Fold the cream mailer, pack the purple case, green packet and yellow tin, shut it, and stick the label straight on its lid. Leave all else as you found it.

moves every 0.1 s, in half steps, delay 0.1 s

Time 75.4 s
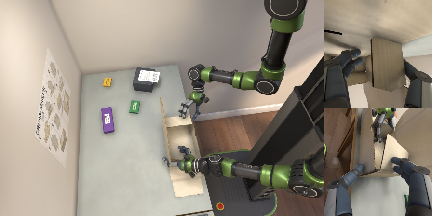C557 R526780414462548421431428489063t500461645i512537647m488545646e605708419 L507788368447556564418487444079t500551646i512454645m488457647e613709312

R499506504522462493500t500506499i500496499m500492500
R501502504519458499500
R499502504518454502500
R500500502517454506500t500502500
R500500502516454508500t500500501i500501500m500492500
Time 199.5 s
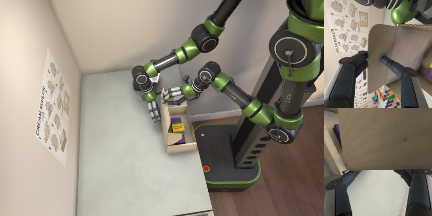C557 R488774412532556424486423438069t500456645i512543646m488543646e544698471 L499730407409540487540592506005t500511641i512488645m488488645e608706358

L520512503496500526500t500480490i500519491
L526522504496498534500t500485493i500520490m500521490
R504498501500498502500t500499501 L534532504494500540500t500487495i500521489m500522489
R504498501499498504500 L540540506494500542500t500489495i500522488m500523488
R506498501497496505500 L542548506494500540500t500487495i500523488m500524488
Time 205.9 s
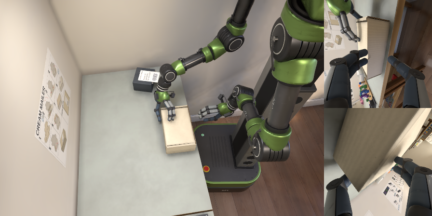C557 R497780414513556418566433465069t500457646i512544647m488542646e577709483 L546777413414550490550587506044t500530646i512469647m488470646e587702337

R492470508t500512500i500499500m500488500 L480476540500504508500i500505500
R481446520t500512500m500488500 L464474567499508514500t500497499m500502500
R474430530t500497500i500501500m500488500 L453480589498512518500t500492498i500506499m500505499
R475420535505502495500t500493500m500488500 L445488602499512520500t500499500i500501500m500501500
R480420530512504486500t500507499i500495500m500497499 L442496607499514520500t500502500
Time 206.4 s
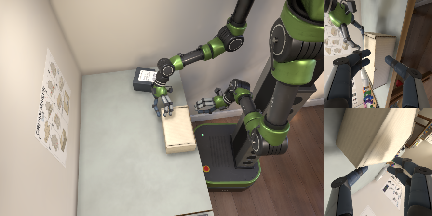C557 R493770419513556418566434464052t500464646i512543647m488524647e578710484 L538773427409541495541591502029t500522644i512476646m488476646e589706348

R479424517520506478500t500524494i500485498m500491496 L442500607499514520500t500504501
R477432502523508473500t500507500i500493500m500496500 L442502607501514521500
R473438491526510470500t500503501i500489500m500498501 L442502607501512521500
R469444486528510470500t500500503i500489501m500500502 L442502607501514521500
R465454485529510468500t500503501i500488500m500499501 L442504607501514521500
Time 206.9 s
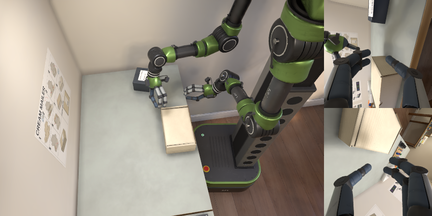C557 R487756420519566428550430449030t500477645i512529647m488519646e567708480 L525773450404526504526596499034t500526645i512475647m488475646e587710369

R465464485527508468500t500504500i500489500 L440504607501514519500
R469474486524508471500t500513496i500492498m500490497 L437506604501514519500
R472482489520506476500t500501500i500498500m500499500 L434506599503514519500
R484490492t500505498i500496499m500496499 L434510582502512517500
Rt500495502i500499501m500504501 L436512564503510513500
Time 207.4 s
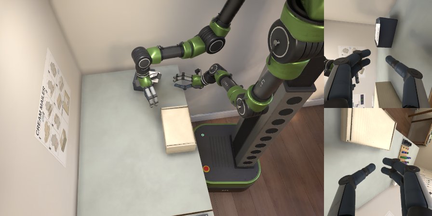C557 R480750418529573438533431435015t500484644i512519646m488515646e550701472 L511774472402512513512599498034t500526645i512475647m488475646e583709391

R500498498502500499500 L442514543502508509500
L450514527
L468510513
hold
L496500499500500500500
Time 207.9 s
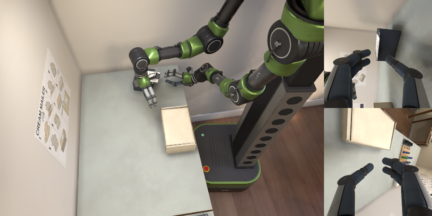C557 R480750417530573439533432434019t500481646i512518647m488517646e550701472 L501776478402508517508600499034t500526645i512475647m488475646e578706401

hold
hold
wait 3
L503498497
hold
hold
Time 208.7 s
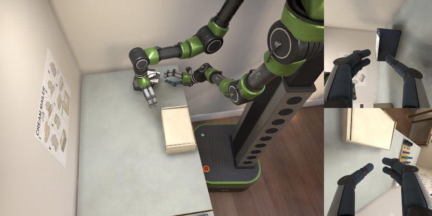C557 R480750417530573439533432434019t500481646i512518647m488517646e550701472 L501776478402508517508600499034t500526645i512475647m488475646e578706401

hold
L484500504t500496500i500504500m500503500
L467504508t500495500i500505500m500504500
L452504511501500502500t500495500i500505500m500504500
L450504510t500495500i500505500m500504500
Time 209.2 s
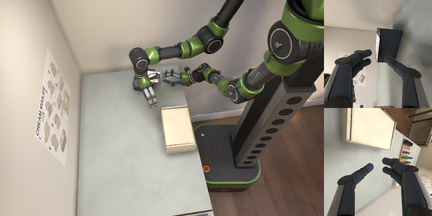C557 R480750417530573439533432434019t500481646i512518647m488517646e550701472 L496777479402507517507600499026t500522645i512479647m488478646e576705404

L452502509t500495500i500505500m500504500
L461500507t500495500i500505500m500504500
L476500504t500495500i500505500m500504500
Lt500495500i500505500m500504500
L498498500t500495500i500505500m500504500
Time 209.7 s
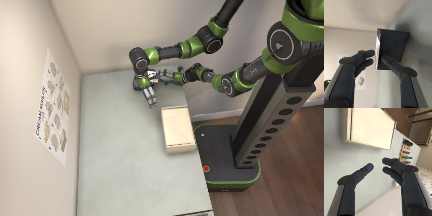C557 R480750417530573439533432434019t500481646i512518647m488517646e550701472 L488777481402507517506600499013t500515645i512486647m488484646e571703410

Lt500495500i500505500m500504500
Lt500495500i500505500m500504500
Lt500495500i500505500m500504500
Lt500495500i500505500m500504500
Li500504500m500504500
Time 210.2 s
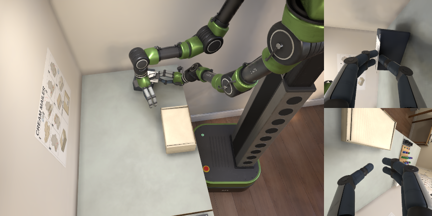C557 R480750417530573439533432434019t500481646i512518647m488517646e550701472 L488777481402507517507600499000t500508646i512492647m488489646e571703410

Li500501499m500504500
Lt500499499m500505500
L507492498m500502500
L519480497t500494498i500507498m500503499
L533462494t500488495i500510497m500505497
L546444491t500483492i500511496m500509496
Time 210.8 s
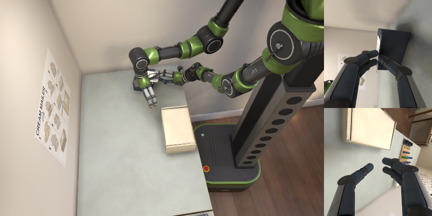C557 R480750417530573439533432435019t500481646i512518647m488517646e550701472 L489775480402507517507600499000t500508646i512494647m488493647e573705406

L548430483t500485492m500510495
L547424471t500486493
L546432448
L551448422i500511495
L554468400
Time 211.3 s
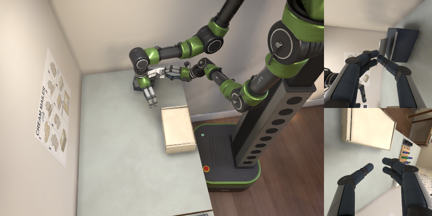C557 R480750417530573439533432435019t500481646i512518647m488517646e550701472 L499761474402507517507600499000t500506646i512494647m488493646e582709387

L559482389500498500500
L560492385500494500500
L560496385498488500500
L556498384498484500500
L554498386499484498500
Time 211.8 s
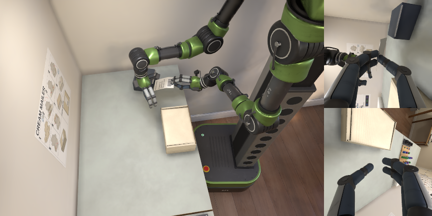C557 R480750417530573439533432434019t500481646i512518647m488517646e550701472 L512758451401509513508600499000t500506646i512494647m488493646e590709363

L548498384500484498500
L544496381501482496500
L537496379500482498500
L529496377499482498500
L519500383499484498500
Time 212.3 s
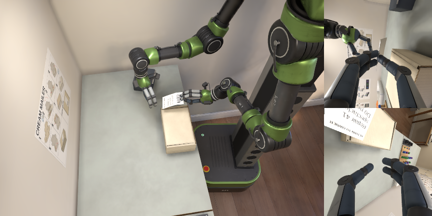C557 R480750417530573439533432434019t500481646i512518647m488517646e550701472 L521758425401511501511599500000t500506646i512494647m488493646e594704344

L510506393501484496500
L506514411501486496500
L505522431500488498500
L504522453
hold
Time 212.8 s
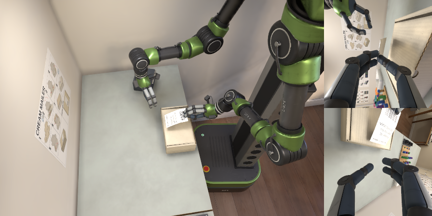C557 R480750417530573439533432434019t500481646i512518647m488517646e550701472 L523761404401514491514599502000t500506646i512494647m488493646e600699334

L502506492500498500500
L502500500
Li500511495m500508497
hold
hold
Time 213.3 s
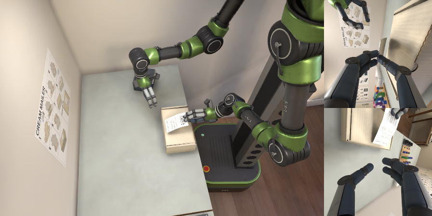C557 R480750417530573439533432434019t500481646i512518647m488517646e549701472 L523762402401514490514599502000t500506646i512494647m488493646e600699334

hold
hold
L501500502
hold
hold
L503498503
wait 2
L504506501501500490500
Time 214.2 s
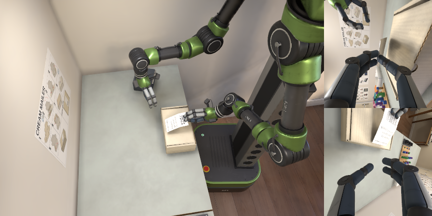C557 R480750417530573439533432434019t500481646i512518647m488517646e550701472 L523762402401514490514599502000t500506646i512494646m488493646e600699334

L506514501502500478500
L510520501503500466500
R506500501 L512520503503502462500
R519508490500506500500 L508518502504502460500
R534518480500514500500 L503516503504500460500
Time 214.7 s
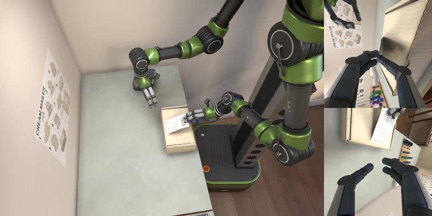C557 R481751417530573439532432434019t500481646i512518647m488517646e550701472 L524766402406533490533594503000t500506646i512494646m488493646e607698336

R548526467500522500500 L501514502504500458500
R557532461500524500500 L500510502504500458500
R561534456500526500500 L498510501504500458500
R563536456498528500500 L498510501504500460500
R563536456498528500500 L497508503504500466500
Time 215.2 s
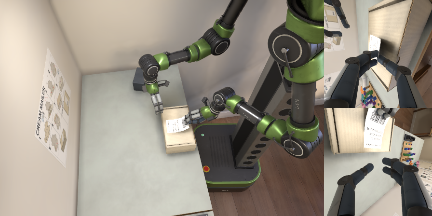C557 R491757409520573435522432430019t500481646i512518647m488517646e561705473 L525769402421560491560580506000t500506646i512494646m488493646e616700347

R562536458498528500500 L498508501502500474500t500487494i500512495
R553536462500524500500 L500504502502500484500
R545536468500518500500
R528538480500512500500
R515538491
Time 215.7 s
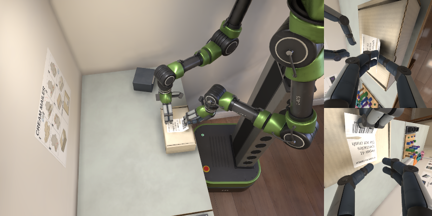C557 R501764401508573432509432427019t500481646i512518647m488517646e569708475 L524771403431572493571570507000t500506646i512494647m488493646e616702352

R506536500
R503530505
R503520505
hold
Rt500496501
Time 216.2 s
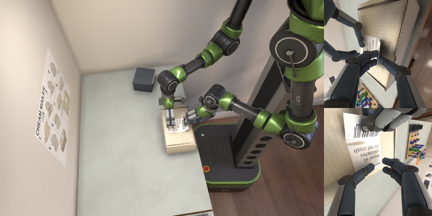C557 R503771400507573432507432427016t500485644i512518647m488517646e570708475 L524771402431572493571570507000t500506646i512494647m488493646e616702352

Rt500494502
Rt500493502
Rt500492502
Rt500491503
R502504500t500490503
Rt500489503 L498496501t500493497i500506497m500504498
Rt500489503 L492492500t500499500i500501500m500501500
Rt500488503 L490490499t500502500i500498500m500498500
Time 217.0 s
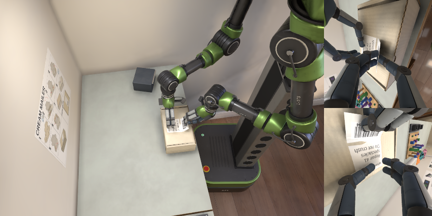C557 R503771400507573432507432427016t500485644i512518647m488517646e570708475 L524771402431572493571570507000t500506646i512494647m488493646e616702353

Rt500488503 Lt500503500i500497500m500497500
Rt500487504 L494496500501500494500t500504500i500496500m500496500
L496496501502500482500t500509500i500492500m500492500
Rt500486504 L494496500503500470500t500511499i500492500
L491500502503500462500t500510499m500496500
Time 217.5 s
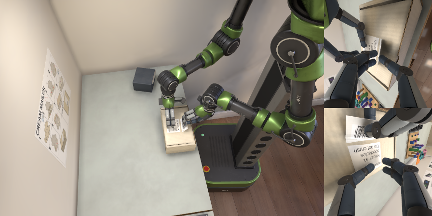C557 R503771400506573432507432427017t500483645i512518647m488517646e570708475 L523770402435576494575565508009t500513646i512488647m488487646e615703357

Rt500486503 L491500502504500458500t500506499i500497500
Rt500485503 L496500501504500458500
L500500502503500466500
L503500503502500478500t500500499
Rt500484504 L508500502501500488500t500499500
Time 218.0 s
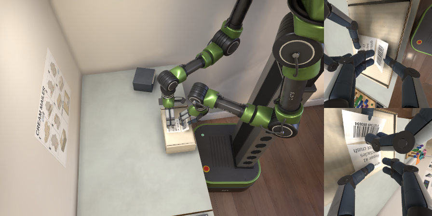C557 R503771400507573432507432427017t500483645i512518647m488517646e570708475 L522770402458591496590542509019t500521645i512484647m488484646e607707367

L510498502
Rt500483504 L512498503t500499501
L512498503500500498500
Rt500483504 L512498503t500499500
Rt500482504
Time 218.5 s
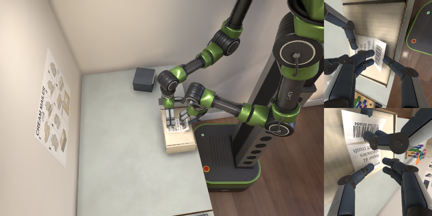C557 R503770400507573432507432427018t500483645i512518647m488517646e570708475 L523770402462592497592538510016t500518645i512484647m488484646e607707367

hold
hold
Rt500482503
hold
Rt500481503
L500500500
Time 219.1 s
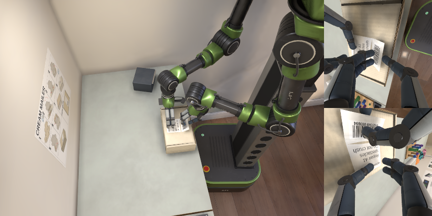C557 R503770400506573432507432428019t500481645i512518647m488517646e570708475 L524770402462592497592538510016t500517645i512484647m488484646e607707367

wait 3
Rt500481503 L500500500
L498500500
hold
hold
Rt500480503
hold
hold
Rt500480504 L518500502499500504500
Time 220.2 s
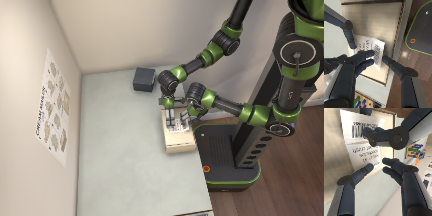C557 R503770400506573432507431428020t500481645i512518647m488517646e570708475 L524770402462592497592538510016t500517645i512484647m488484646e607707367

L536498505498500510500
L550498506496500524500
L554494505496500534500
L557490496496500542500
R503508505 L558484484495500544500
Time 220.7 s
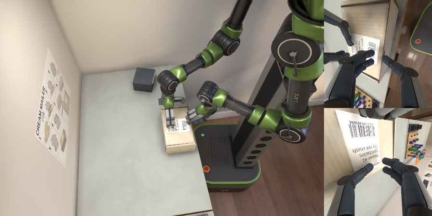C557 R503770400506573432508431428020t500481645i512518647m488517646e570708475 L533769403447584494584554509016t500517645i512484647m488484646e616702354

R507496504 L559480470497502545500
R512484503 L559476461497502545500
R524482504 L553478460497502538500
R534488504t500487501 L546480466498500532500
R540494506t500493500 L540484471497500528500
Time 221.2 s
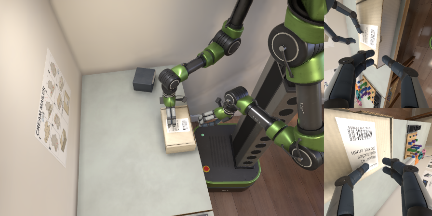C557 R505767400506573432507432427033t500468648i512518647m488517646e572708476 L544765395424564492564577506016t500517645i512484647m488484646e611691325

R541502508t500498500 L537486474498500526500
R537510507t500503500 L533488475498500524500
R532518506t500506499 L526488480499500520500
R521526507t500507499 L516492487
R513526507t500506499 L509496496
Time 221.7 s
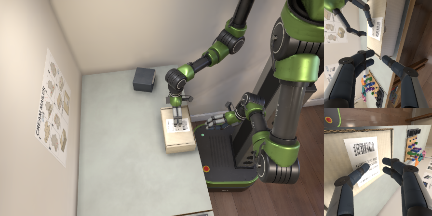C557 R512769401506573432507432427027t500473647i512518647m488517646e577709479 L550762390415552492551586505016t500517645i512484647m488484646e581687315

R507520506t500503500
Rt500500501
Rt500497501
R504506499
Rt500494502
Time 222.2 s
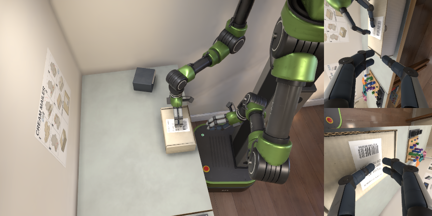C557 R512771402506573432507432427016t500484645i512518647m488517646e577709479 L550761390414551491550586505016t500517645i512484647m488484646e575687316

Rt500493502
Rt500492502
L502500500500500502500
Rt500491502
R504500501t500491503
R508486500t500490503
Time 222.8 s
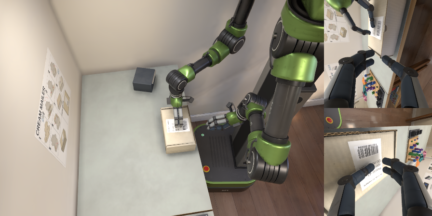C557 R512771401506573432507432427017t500483644i512518647m488517646e577709479 L550762390414550491550587505016t500517645i512484647m488484646e574687316

R518474501
R538476503t500492502
R550484504t500498500
R552502507t500505499
R541516508t500506498
